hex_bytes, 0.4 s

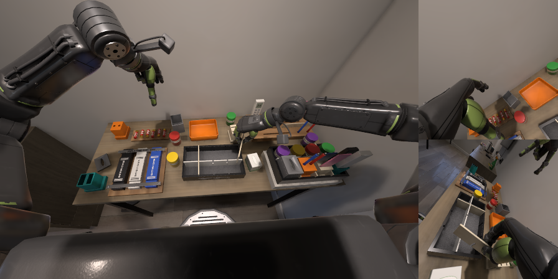R 137 483 323, -3 100 1, -96 -3 26, 0, tips 15 40 124, 23 54 125, 7 53 125, -10 42 56, -22 42 51. L -176 294 398, 0 100 0, 6 0 -100, 96, tips 15 12 123, 23 -106 124, 6 -106 125, -10 -40 67, -21 -39 59. Base. Head -3 56. Camera 620, 0 83 56, 100 0 0

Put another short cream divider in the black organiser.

9BFA078447EF8154BAFFF8008008008008008008008008008008008008008008007FC801800800800800000800800800800800800800800800800800800800800800800800800800800
